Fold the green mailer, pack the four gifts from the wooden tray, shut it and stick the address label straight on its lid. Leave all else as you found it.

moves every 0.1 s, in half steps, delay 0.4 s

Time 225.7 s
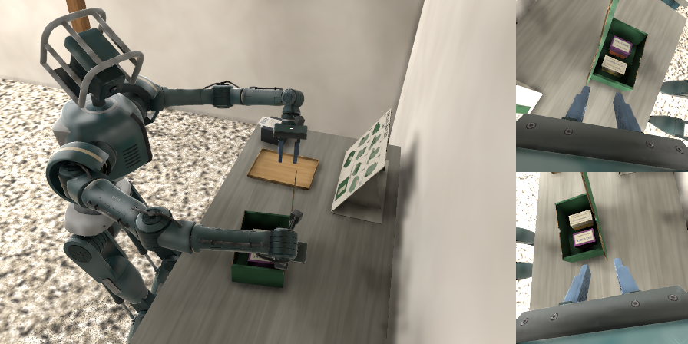C538 R522723440507582557599504483040e446682427 L530720540492583445400494505040e472693608

R500500500
hold
hold
hold
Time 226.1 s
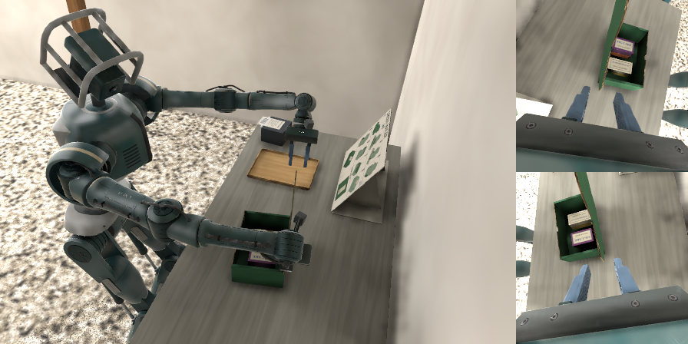C538 R524724440506582557599504485040e449682432 L538723539488581443401496516040e475690595

R499500497
hold
hold
hold
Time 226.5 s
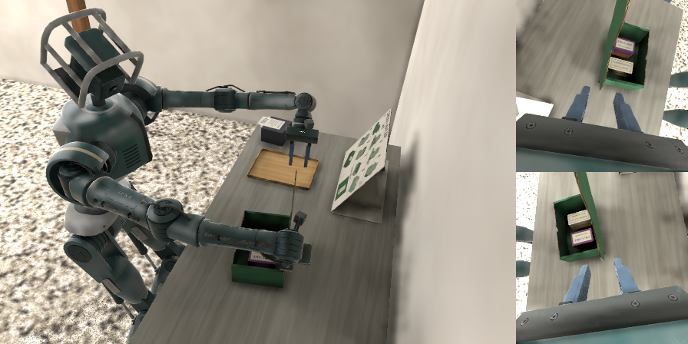C538 R524724440506582557599504484040e449682432 L539723539488582443401497515040e475690596

R502534524499500497500 L491534476501500498500
R501564545 L484564456e495538501
R501562542 L487564455e496530495
R503540530500500500460 L494540471498500499460
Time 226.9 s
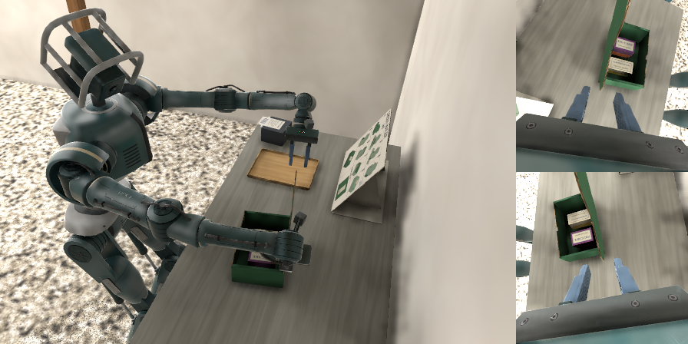C538 R524724439506582557599504484040e449682432 L539723539489582443401497515040e475690596

R502522517 L496520486
hold
L500500500
hold
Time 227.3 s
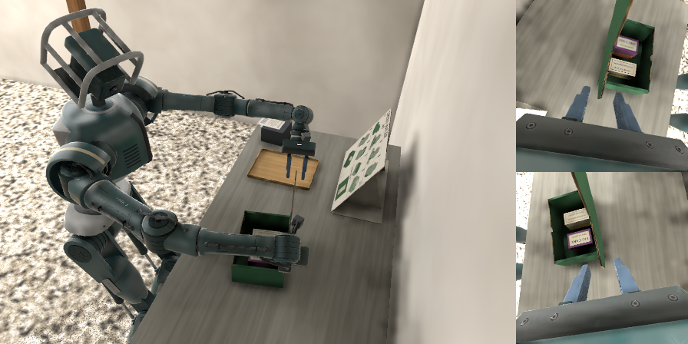C538 R524733446507582557599502484040e446688427 L536733532489582444401497515040e474696595

hold
R500500500500504500500 L499500502500496500500
R494500503500520500500e466496459 L493500500502480501500
R485500505500536500500 L484500500502466501500
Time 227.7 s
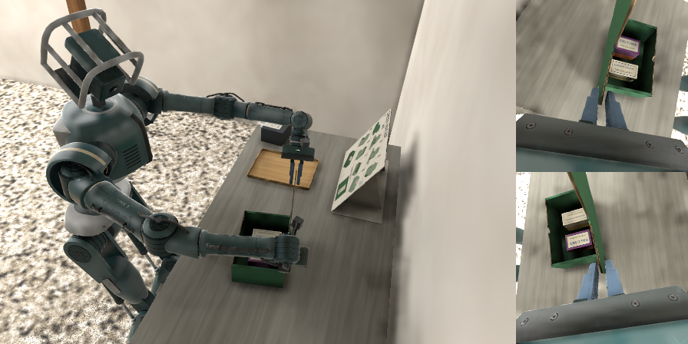C538 R524736448507582557599502484009e446689427 L536735530489582443401498515008e474697595

R478500506500544500500 L478500498500456500500
R476500509500554500500e431488436 L474498496500446500500
R476502514500564500500 L470498492502438501500
R475502518501570503500 L470498487501434503500
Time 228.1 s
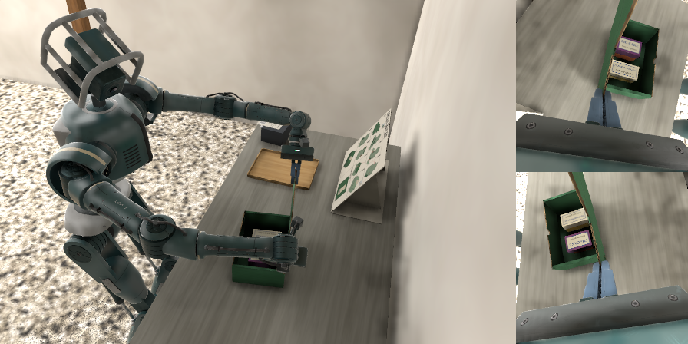C538 R524736448511582556598502478002e443689423 L535735530493582443400498508002e473698598

R478502522501568503500 L472498484501434503500
R481502524501566503500 L474498480501434503500
R485502526501566503500 L476500477499436502500
R489502526502564501500 L482500475501438503500
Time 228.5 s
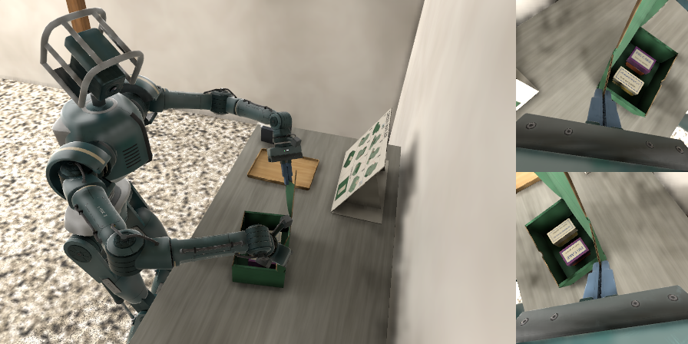C538 R519736450533583546581501441002e427686409 L530735530517583446405499468002e469701613

R494504526502564501500e528480519 L485498475501438503500
R496504526501562503500e540486526 L487500474501440503500
R498506522500560500500e546496532 L490502473500444500500
R491512520499550490500e534500525 L483508478497452489500
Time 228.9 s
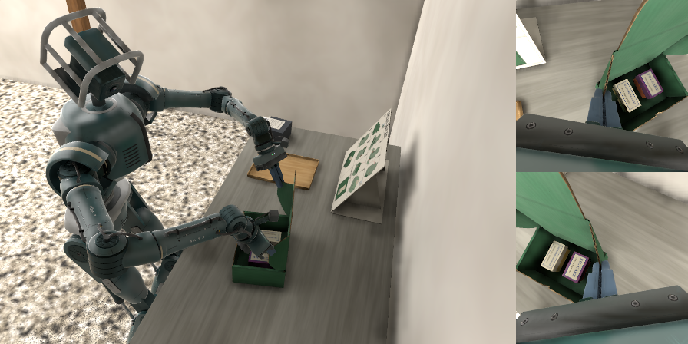C538 R514736456551583523541500409002e422682405 L524735527542583462434499425002e468701614

R479520516497540477500e520518514 L471516485495462476500
R466530510496526463500e501538498 L461524496492478463500
R458540505493512452500e487552490 L454534503491490453500e492522509
R456548504492506447500e484566491 L452544507489498447500e481552517
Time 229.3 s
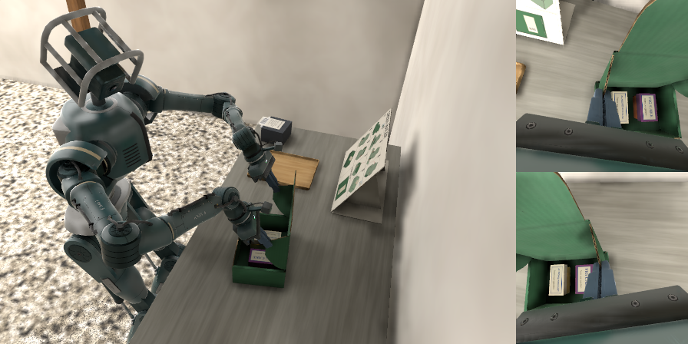C538 R513735462557582498496500400002e429679410 L522735521555582486474500403002e472701602

R461550503493504449500e492572502 L459546506491500448500e475566506
R467550501492500451500e495574509 L465550508492500451500e475558499
R474548501491498455500e498568515 L473548507493502456500e480548495
R486530501493500473500 L483530506496502475500
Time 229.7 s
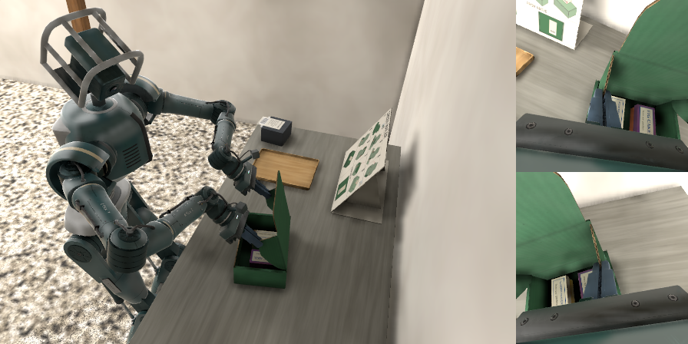C538 R506740465577562483477502403002e429686410 L513740520578562494493498400002e471706599

R496510500 L494512503
hold
hold
R501502498499500502522
